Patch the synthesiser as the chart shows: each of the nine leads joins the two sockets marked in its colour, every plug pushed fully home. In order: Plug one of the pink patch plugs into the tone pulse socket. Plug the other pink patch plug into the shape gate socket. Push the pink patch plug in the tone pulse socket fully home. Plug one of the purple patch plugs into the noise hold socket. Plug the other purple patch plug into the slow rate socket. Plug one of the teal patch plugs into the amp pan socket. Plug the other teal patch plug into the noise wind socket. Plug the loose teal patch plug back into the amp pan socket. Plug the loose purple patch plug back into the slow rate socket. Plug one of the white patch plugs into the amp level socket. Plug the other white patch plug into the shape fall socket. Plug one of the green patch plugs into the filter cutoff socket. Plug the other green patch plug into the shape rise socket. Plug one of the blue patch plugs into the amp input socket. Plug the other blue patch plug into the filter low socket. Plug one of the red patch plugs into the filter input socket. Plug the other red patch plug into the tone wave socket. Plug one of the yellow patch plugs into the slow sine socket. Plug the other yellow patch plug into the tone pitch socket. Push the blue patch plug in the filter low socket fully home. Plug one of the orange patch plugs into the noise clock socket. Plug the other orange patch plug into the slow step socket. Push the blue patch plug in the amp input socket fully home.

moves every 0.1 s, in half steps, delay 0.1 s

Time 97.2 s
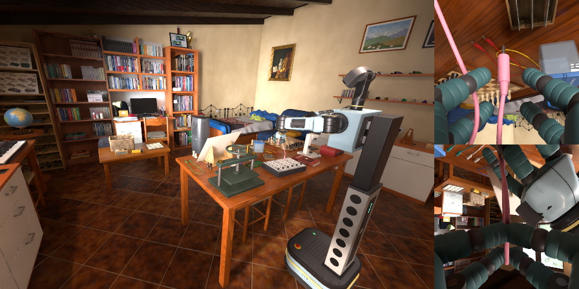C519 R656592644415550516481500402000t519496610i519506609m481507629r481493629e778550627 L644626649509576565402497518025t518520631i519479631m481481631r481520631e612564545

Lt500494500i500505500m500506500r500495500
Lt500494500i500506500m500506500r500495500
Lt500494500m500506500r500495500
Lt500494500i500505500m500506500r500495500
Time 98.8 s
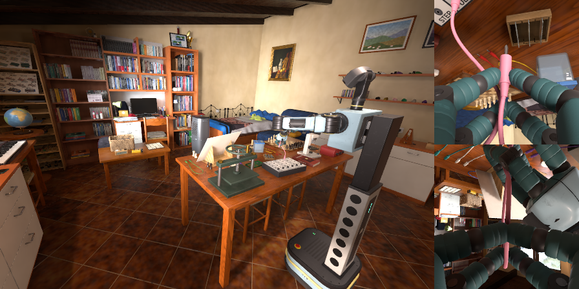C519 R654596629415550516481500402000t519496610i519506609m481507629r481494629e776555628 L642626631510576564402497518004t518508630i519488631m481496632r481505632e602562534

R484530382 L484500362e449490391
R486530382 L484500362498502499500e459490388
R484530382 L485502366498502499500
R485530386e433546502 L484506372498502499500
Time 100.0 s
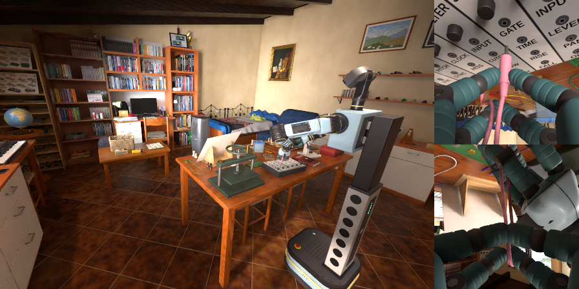C519 R648614587415550516481500402000t519496609i519505609m481507630r481494629e754578626 L637645592511577563402498520004t518508630i519488631m481491634r481498628e592569500

R503518497 L501530496
hold
hold
hold
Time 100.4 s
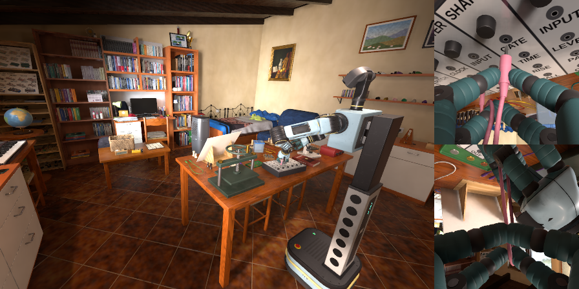C519 R648618587415550516481500402000t519496609i519505609m481508630r481494629e754581625 L637650592512577563402499520004t518508630i519488631m481491634r481498628e593572501

hold
hold
hold
R503494497
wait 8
L496508501501494496500
L494510501502490491500e505520488
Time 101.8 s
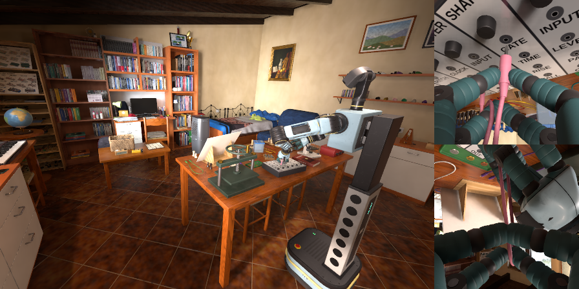C519 R648618587415550516481500402000t519496609i519505609m481508630r481494629e754581625 L637650592512577563402499520004t518508630i519488631m481491634r481498628e593572501

L494512499504488489500e508526482
L495512497502490491500e508526482
L498510499501492494500
hold
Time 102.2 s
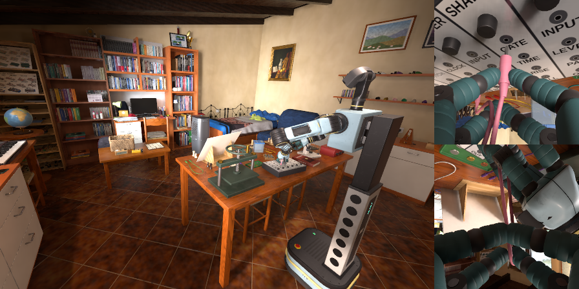C519 R648618587415550516481500402000t519496609i519505609m481508631r481495629e754581625 L636650592513575565401504515004t518508630i519488631m481491634r481498628e593575498

L498508499500498500500
hold
hold
hold
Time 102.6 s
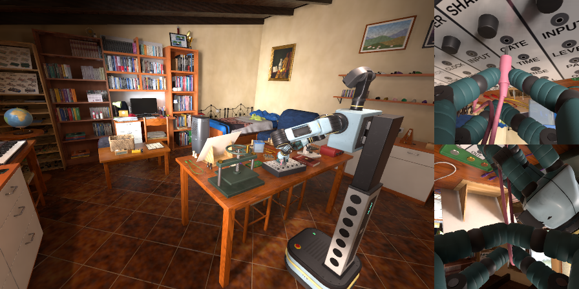C519 R648618587415551516481500402000t519496609i519505609m481509631r481495629e754581625 L636650592513575565401505513004t518508630i519488631m481491634r481498628e594576497

R503494497 L500510500498498500500
R503496497 L500514500498496499500
R503498497 L500516500e506518501
R503500497 L500516500e508520498
R503502497 L500518498
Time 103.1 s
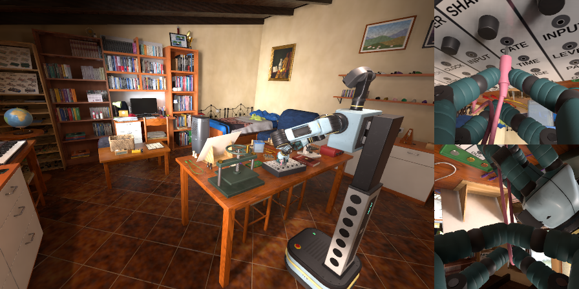C519 R648619587415551516481500402000t519496609i519505609m481509631r481495629e754581625 L636651592512575565401506512004t518508630i519488631m481491634r481498628e594577497

R503504497 L498520499
R505508497 L498524499
R505510497 L500526500
R505510497 L500528500e510524500
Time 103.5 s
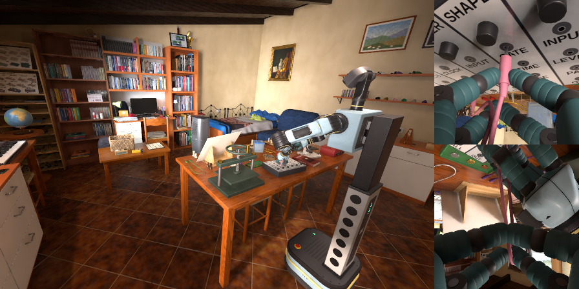C519 R648621587415551516481500402000t519496609i519505609m481509631r481495629e754582624 L636653592512575565401506512004t518508629i519488631m481491634r481498628e595579497

R503508497 L498530499e512526497
L498530499
L498532499
L498530499
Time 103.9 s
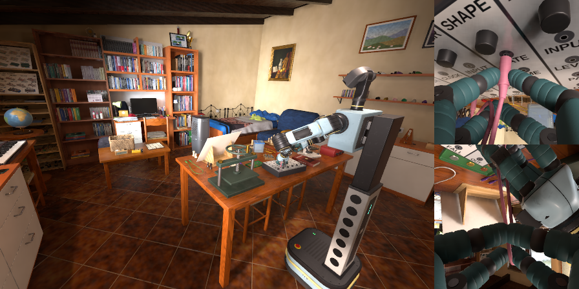C519 R648623587415550516481500402000t519496609i519505609m481508631r481495629e754583624 L636655592512575565401506512003t517508629i519488631m481491634r481498628e596581496

hold
R504494499
hold
hold
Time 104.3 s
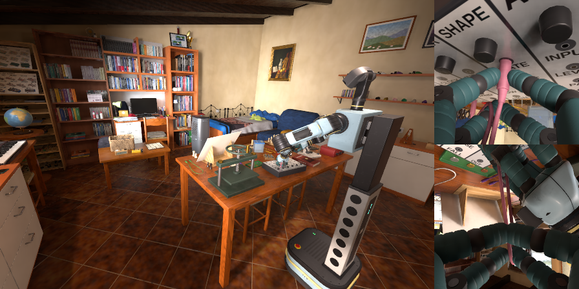C519 R648624587415551516481500402000t519496609i519505609m481509631r481495629e754583624 L636657592513575565401506512003t517507629i519488631m481491634r481498628e596582496

hold
L498510500t501479488i500536476m500541468r500473479
L498504500t501496496i500516490m500519486r500495494
L498494499t501517502i500490500m500488497r500523503
L497480497t501524502i500480501m500477498r500533504
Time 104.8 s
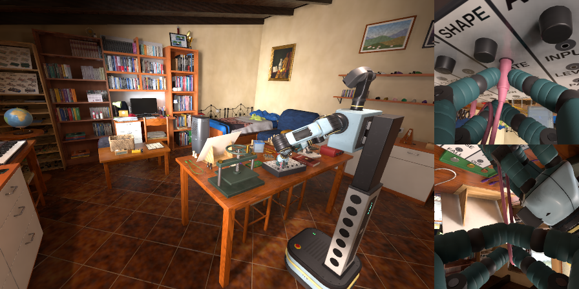C519 R648624587415551516481500402000t519496609i519505609m481509631r481495629e754583624 L636657592512575564401506512004t518508629i519488631m481491633r481499628e596582496

L496454491t500524502i500477501m500474499r500530504
L498428484t500512500i500484500m500477498
L499410478t500503500i500494500m500485498e481450474
L498400474i500500499m500491498
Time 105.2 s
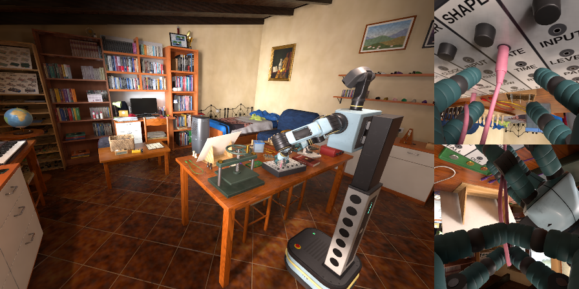C519 R648622587415550516482500402000t519496609i519505609m481508630r481495629e755583624 L635651591512576564401506511049t518533631i519468631m481467631r481529631e595579494

L489392470i500502500m500496499
L478388466m500500499
L461384476m500503500
L448380490m500505500
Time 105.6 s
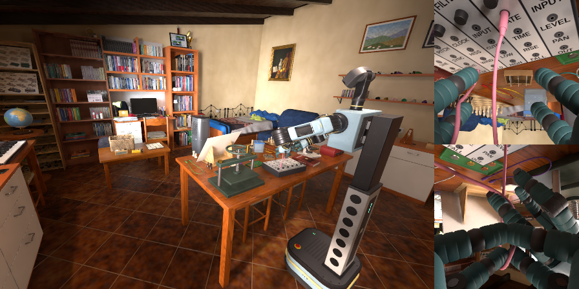C519 R648622588415550516481500402000t519496609i519505609m481507630r481494629e755583624 L634634587511576564401505510048t519532631i519468631m481459630r481532631e592570487

L443364495m500506499
L442354489497502495500m500510498
R498502490503500495500 L451360477487504497500m500509499e498442474
R496498501500500492500 L466364479480506503500m500508499e495446497
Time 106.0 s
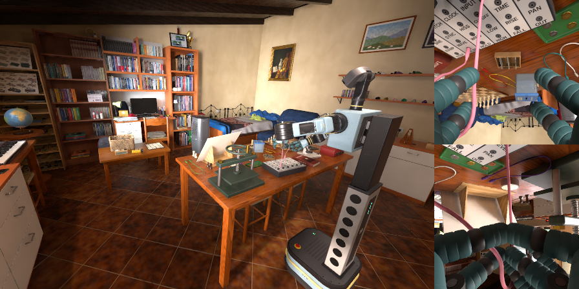C519 R648622587415550516481499402000t519496609i519505609m481505629r481492630e755583624 L625615586509576564401503510048t519532631i519468631m481462631r481532631e592561480

R491496521497500478500 L479366474472506505500m500507500e494454510
R483492533493500463500e477470516 L487372470469506507500e493458524
R473486543489500447500e430410525 L488388476471506509500m500501501
R467482545487500437500e412394521 L486412485477506507500m500499501
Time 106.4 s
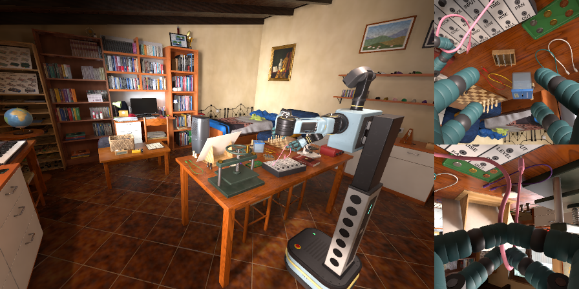C519 R646622590420559515481500402000t519496609i519505609m481505629r481493630e751579625 L619593582508584553401502512048t519532631i519468631m481470630r481532631e591553480

R464482550488500433500e402394511 L490446494484504504500m500498501
R461484550488500431500e399418491
R461488550485500429500
R460492549486500431500 L503496497
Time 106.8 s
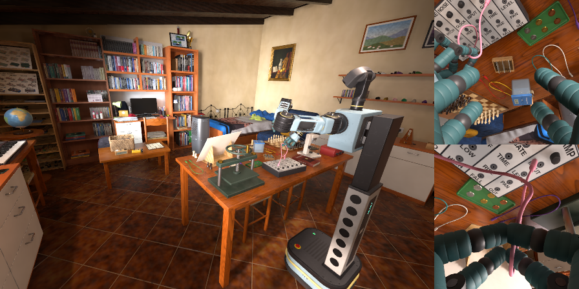C519 R641621598447584511481501402000t519496609i519505609m481505629r481493630e737564627 L617582580507590544401500515048t519532631i519468631m481468631r481532631e590549485

R466494539486500442500
R474496529489500455500
R487498515494500473500
L504498501
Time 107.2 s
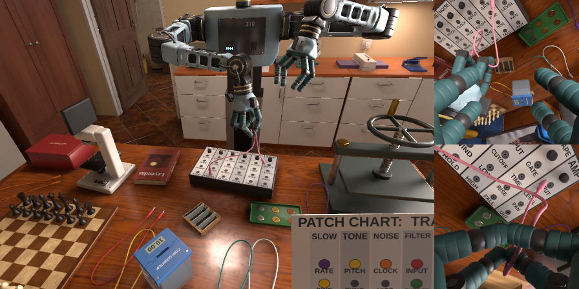C534 R524604422512598483582500557000t519496609i519505609m481505629r481493630e452542471 L555564428465590474560500420048t519532631i519468631m481468631r481532631e640532476

hold
hold
hold
hold
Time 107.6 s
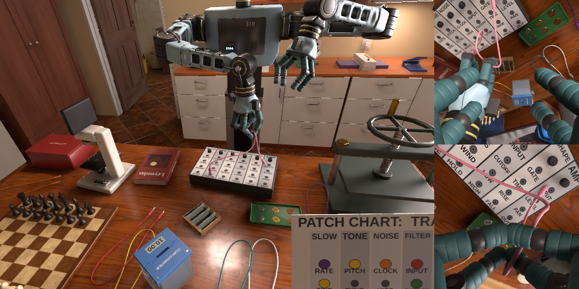C534 R523604421508599488582500557000t519496609i519505609m481505629r481493630e455541471 L554564428465590474560500420048t519532631i519468631m481468631r481532631e640532476

hold
hold
R494500501 L496498502
hold
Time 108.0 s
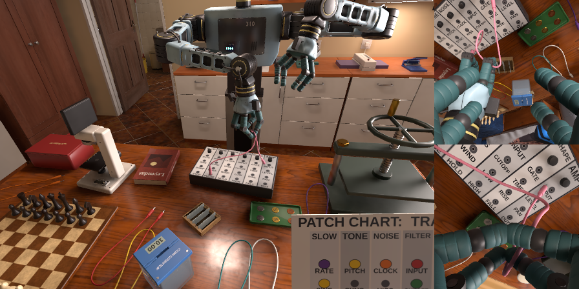C534 R523604421508599488582500557000t519496609i519505609m481505629r481493630e456542471 L554564428465590474560500420048t519532631i519468631m481468631r481532631e640532476

hold
hold
hold
Rt500509495i500486489m500503501r500499500
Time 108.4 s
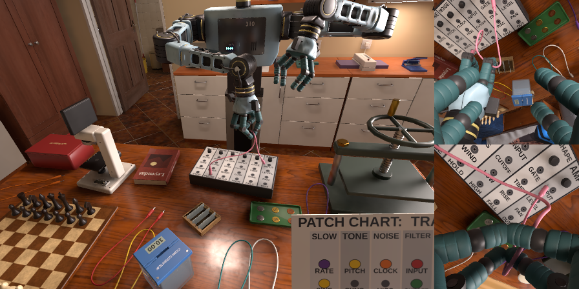C534 R523604421508599488582500557000t519496609i519505609m481505629r481493630e455542471 L554564428465590474560500420048t519532631i519468631m481468631r481532631e640532476

Rt500494514i500503514m500524507r500480505
Rt500467524i500545525m500547506r500455505
Rt500444518i500556519m500549502r500453502
Rt500451508m500539497r500460497
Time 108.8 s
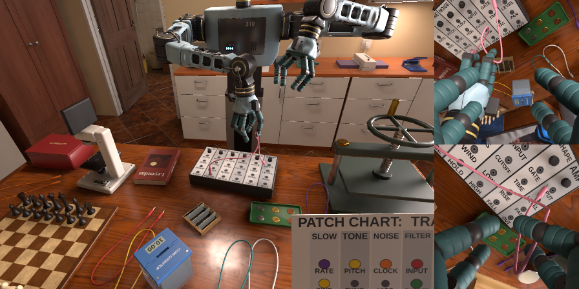C534 R523604421508599488582500557031t519477630i519524630m481535636r481466636e455542471 L554564428465590474560500420048t519532631i519468631m481468631r481532631e640532476

Rt500471499i500527499m500523495r500476495
Rt500488498i500514497
Rt500494499
Rt500497499i500504499
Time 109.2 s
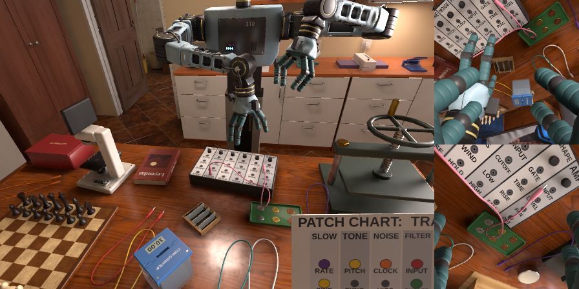C534 R523604421508599488582500557111t519436632i519563632m481564632r481436632e455542471 L554564428465590474560500420048t519532631i519468631m481468631r481532631e640532476

hold
R498488503
R497466505
R494444513
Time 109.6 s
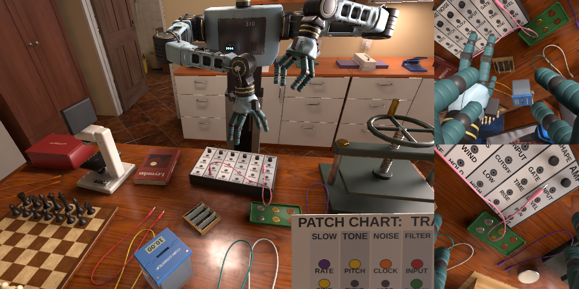C534 R523603421508599488582500557112t519434631i519566631m481565632r481435631e455541471 L554564428465590474560500420048t519532631i519468631m481468631r481532631e640532476

R489428533498500499500
R483414551495500497500
R481394549492500495500e448452515
R484384542488500493500e454444516
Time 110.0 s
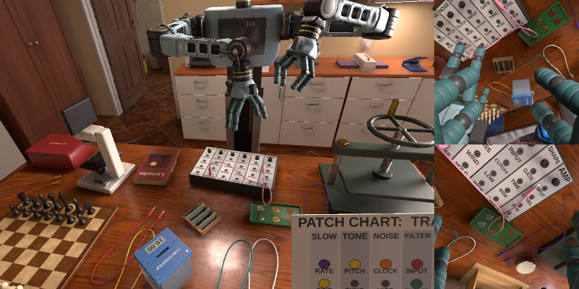C534 R521591426509599486582500557112t519434631i519566631m481565631r481435631e451537472 L554564428465590474560500420048t519532631i519468631m481468631r481532631e640532476

R489392529491500492500
R494416517493500493500
R496450510
hold
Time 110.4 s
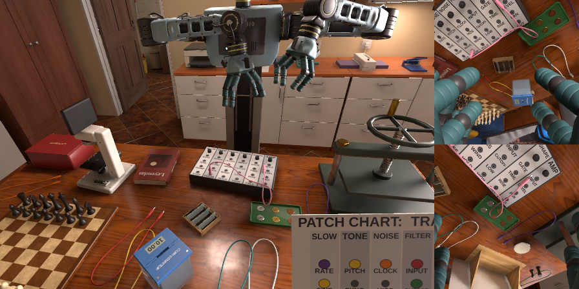C534 R520574430514597480582500557112t519434631i519566631m481565631r481434631e444529474 L554564428465590474560500420048t519532631i519468631m481468631r481532631e640533476

hold
hold
R499524502
R499548502
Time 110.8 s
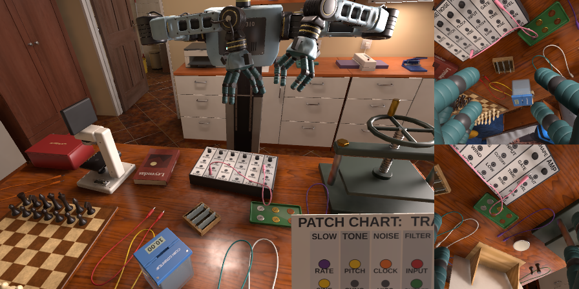C534 R520573430514597480582500557112t519434631i519566631m481565631r481434631e443528474 L554564428465590474560500420048t519532631i519468631m481468631r481532631e640533476

R500558504
R498550503
R498530503
hold
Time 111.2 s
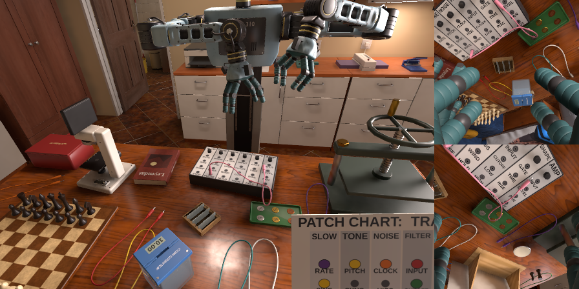C534 R520582430514597480582500557112t519434631i519566631m481565631r481434631e443532474 L554564428465590474560500420048t519532631i519468631m481468631r481532631e640533476

hold
hold
R450480516493500496500t500506500i500494500m500495500r500506500
R401458530488502493500t500512500i500488500m500489500r500512500 L498500503
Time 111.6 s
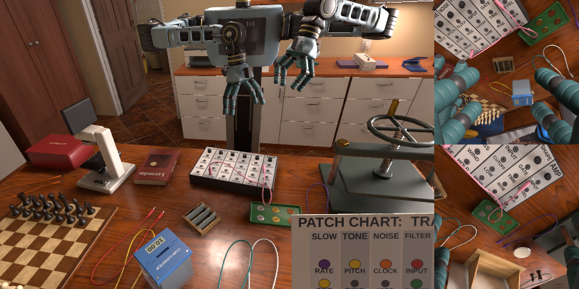C534 R520583430514597480582500557112t519435631i519566631m481565631r481435631e443533474 L554564428465590474560500420048t519532631i519468631m481468631r481532631e640533476

R362442541485502491500t500512500i500488500m500489500r500511500e365484586
R348438547485504491500t500511500i500489500m500490500r500511500 L491498506
R348436547485504491500t500511499i500489499m500490499r500511499 L476498509
R357440545485504491500t500511494i500489496m500490499r500511497 L459498510e474488470
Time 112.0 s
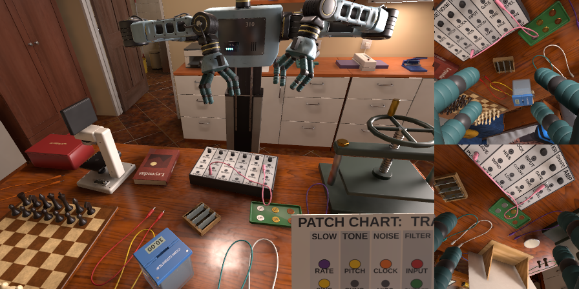C534 R498574436519594471583500555086t519449631i519552631m481553632r481448632e424531486 L553564428465590474560500420048t519532631i519468631m481468631r481532631e640533476

R377448539488502493500t500512488i500489490m500490494r500511491 L443498512e464486459
R401460530492502495500t500516483i500483483m500488487r500515484 L439498511e459488456
R439474519495502497500t500513485i500485484m500484482r500515483 L456500510
Rt500510490i500488488m500486485r500512487 L477500507
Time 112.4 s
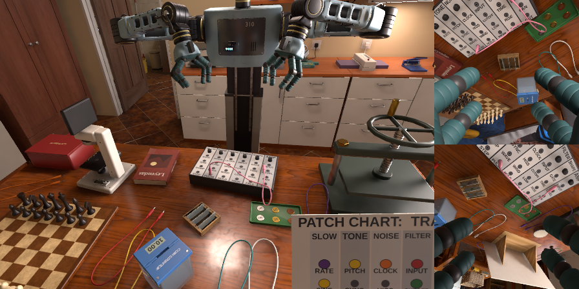C534 R478565442523590463584500554051t519468617i519535620m481539624r481464621e408531507 L544564430465590474560500420048t519532631i519468631m481468631r481532631e635531470

Rt500509495i500491492m500490489r500509491
Rt500509497i500492495m500491493r500508495
Rt500503498i500491497m500492496r500509497
Rt500504499i500498499m500492498r500503499
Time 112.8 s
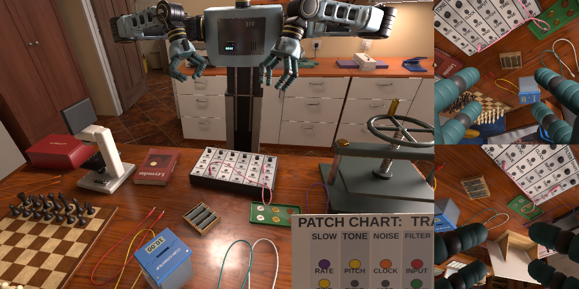C534 R476564442523590463584500554027t519480609i519523610m481525610r481476610e406531510 L543564430465590474560500420048t519532631i519468631m481468631r481532631e633531468

Ri500496500r500504500
Rt500504498i500495497m500495497r500505497
Rt500501500i500497499m500497499r500503499 B501503503
Rt500500501i500499501m500500501r500501501 B504513512
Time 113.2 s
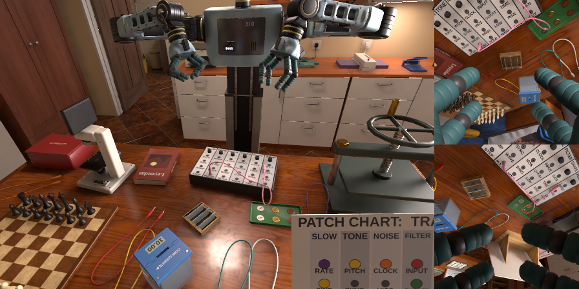C534 R476564442523590463584500554019t519483608i519518608m481518608r481482608e406531510 L543564430465590474560500420048t519532631i519468631m481468631r481532631e633531468

Ri500501501r500499501 B509528525
Rm500501501 B512538535
B512538536
B509528527
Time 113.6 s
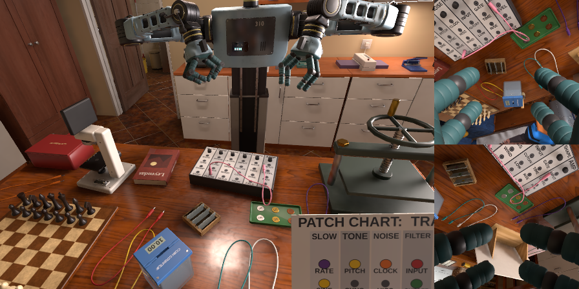C534 R495564433526590465580500560020t519482609i519518609m481518609r481482609e418531497 L563564426467590472566500425048t519532631i519468631m481468631r481532631e647531470

B504513512
hold
hold
hold
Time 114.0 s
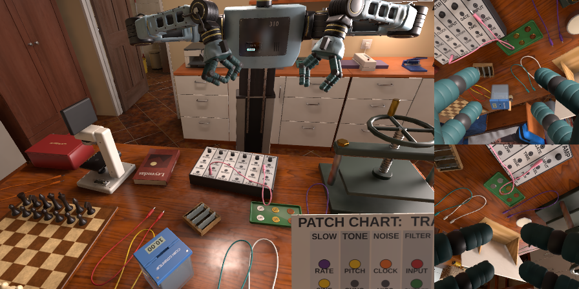C534 R504564430527590466578500562020t519482609i519518609m481518609r481482609e426531490 L571564425468590470568500427048t519532631i519468631m481468631r481532631e657531472

hold
hold
hold
hold
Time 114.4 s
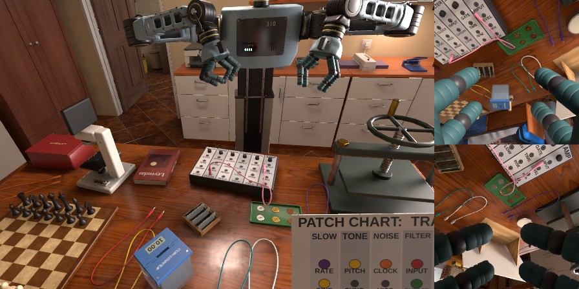C534 R505564429527590466578500563020t519482609i519518609m481518609r481482609e426531489 L572565424468590471568501427048t519532631i519468631m481468631r481532631e657531472

L493496507498500499500
hold
R499500502
hold
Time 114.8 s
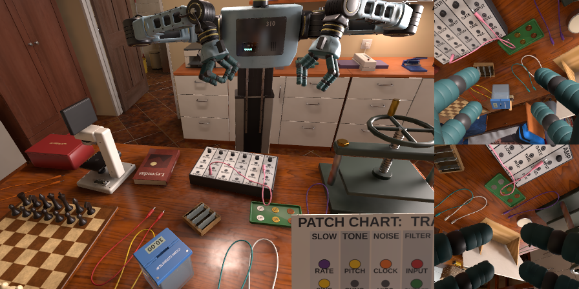C534 R504564429527590466578500563020t519482609i519518609m481518609r481482609e426531489 L571564425468590470568500427048t519532631i519468631m481468631r481532631e657531472

hold
R519532481500508500500
R536564461500518500500
R553590446500524500500 L501500503
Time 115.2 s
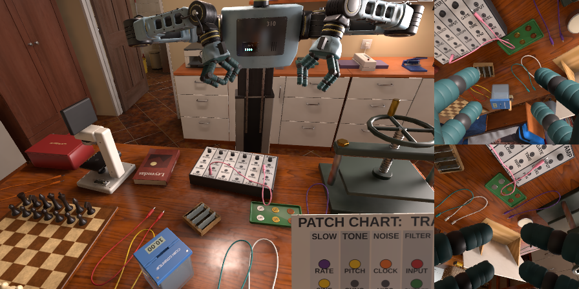C534 R505567428527590465579500561020t519482609i519518609m481518609r481482609e427531488 L571564425468590470568500427048t519532631i519468631m481468631r481532631e657531472

R559598440500528500500 L504500500
R560600438498528499500
R559600440497528501500
R557600441497528501500e572536437
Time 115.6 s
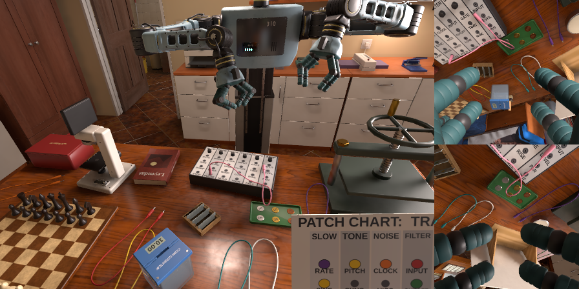C534 R515583417521590463588500548020t519482609i519518609m481518609r481482609e435536477 L572564424468590470568500427048t519532631i519468631m481468631r481532631e657531473

R557600441497528501500
R557602439498528499500 L501500503
R557602439498528499500 L503500502
R557600439498528499500
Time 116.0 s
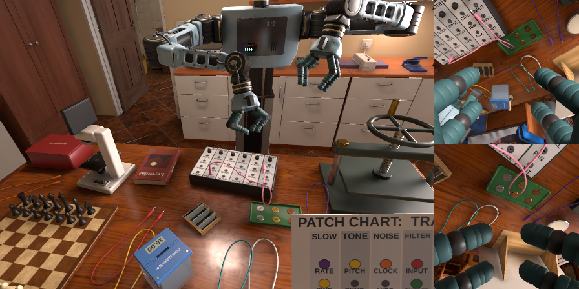C534 R524600406514591460594500533020t519482609i519518609m481518609r481482609e448543466 L572564425468590470568500427048t519532631i519468631m481468631r481532631e657531473

R557600439497528501500
R557600439496528500500
R555596442496528500500 L501498503
R547584451496524500500
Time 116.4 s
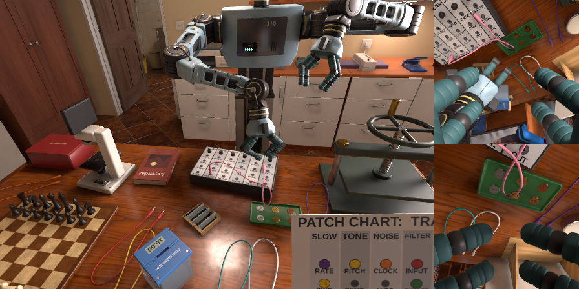C534 R534617395507591458598500517020t519482609i519518609m481518609r481482609e464551460 L573564425468590470568500427048t519532631i519468631m481468631r481532631e658531473

R537564464497518501500
R523538479
R510516492498506499500
hold
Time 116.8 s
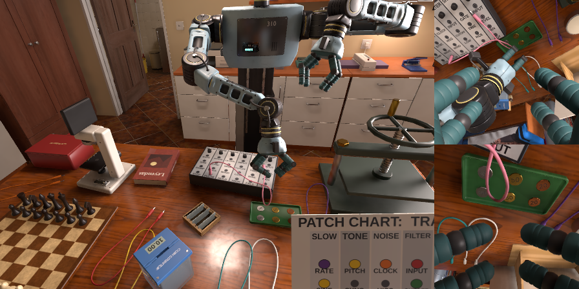C534 R540628389503590457600501508020t519482609i519518609m481518609r481482609e479558458 L573564424468590470568500427048t519532631i519468631m481468631r481532631e658531473

L498500503
hold
R499500502
hold
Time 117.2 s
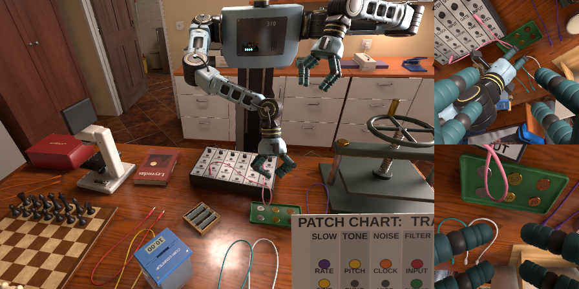C534 R540628389503590457600500507020t519482609i519518609m481518609r481482609e480558459 L573565425468590470568500427048t519532631i519468631m481468631r481532631e658531473

R499510494497500501500
R498528485494502499500
R497546475491504499500
R498556468491506499500
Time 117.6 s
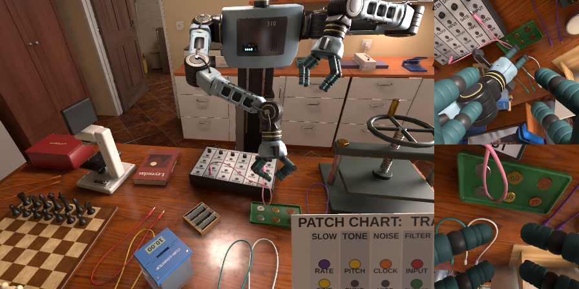C534 R540631387503589455600500506020t519482609i519518609m481518609r481482609e481559459 L573565425468590470568500427048t519532631i519468631m481468631r481532631e658531473

R498558468491506499500
R498558473491506499500
R498552480 L498498503
R496546491
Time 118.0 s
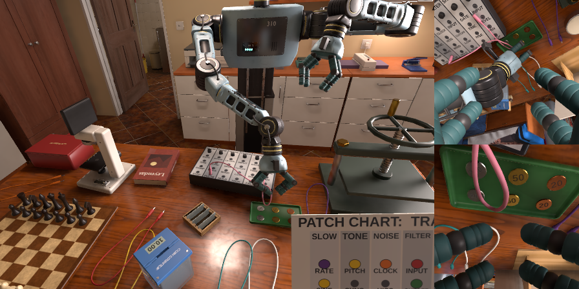C534 R540641381501588452600500503020t519482609i519518609m481518609r481482609e490564461 L573565425468590470568500427048t519532631i519468631m481468631r481532631e658531473

R497538498
R497534501
R500526504
hold
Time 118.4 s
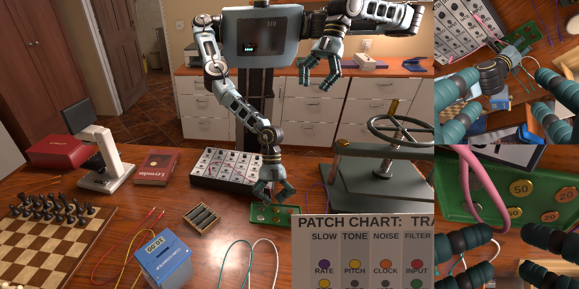C534 R539648380501587451600500502020t519482609i519518609m481518609r481482609e497567463 L573564425468590470568500427048t519532631i519468631m481468631r481532631e658531473

R498504503
hold
R498500503498500499500
hold
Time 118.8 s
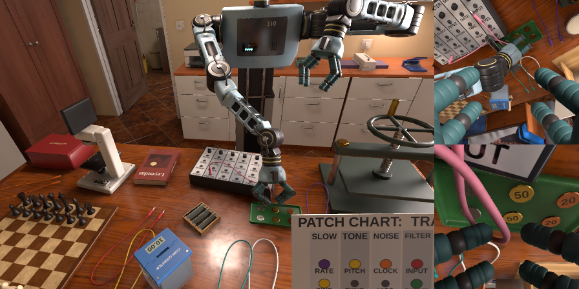C534 R540649380501587451600500502020t519482609i519518609m481518609r481482609e499568464 L573564425468590470568500427048t519532631i519468631m481468631r481532631e658531473

hold
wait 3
R495496504
hold
hold
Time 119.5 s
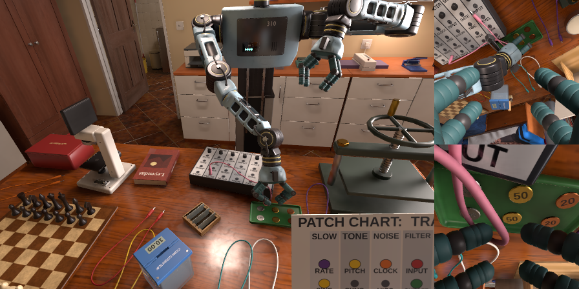C534 R540649380501587450600500502020t519482609i519518609m481518609r481482609e499568464 L573564425468590470568500427048t519532631i519468631m481468631r481532631e658531473

R497496505
hold
hold
hold
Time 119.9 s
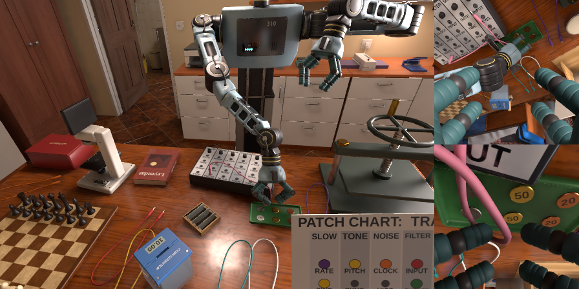C534 R539649380501587450600500502020t519482609i519518609m481518609r481482609e498568464 L573564425468590470568500427048t519532631i519468631m481468631r481532631e658531473

Rt500505500i500495500m500495500r500505500
hold
Rt500505500m500495500r500505500
Rt500505500i500495500m500495500r500505500
